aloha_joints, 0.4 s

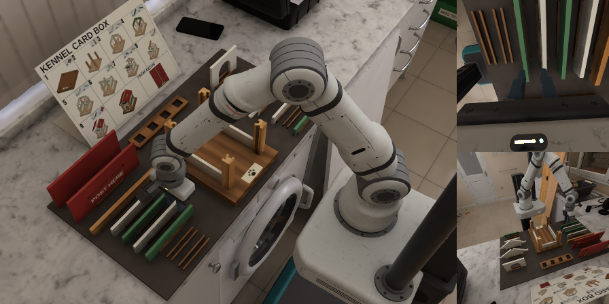R joints -31 30 111 -1 39 -55, 484 254 104, 0 -1 -100, 100 -7 0, 24. Torso joints 607. Base. Camera 25 716 1213, 32 -49 -81, -84 -54 0
[-0.542, 0.529, 1.940, -0.010, 0.672, -0.954, 0.22, 0.607, 0.000, 0.000, 0.000]

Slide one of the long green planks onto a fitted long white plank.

[-0.596, 0.590, 1.947, -0.002, 0.602, -0.906, 0.22, 0.608, 0.000, 0.000, 0.001]
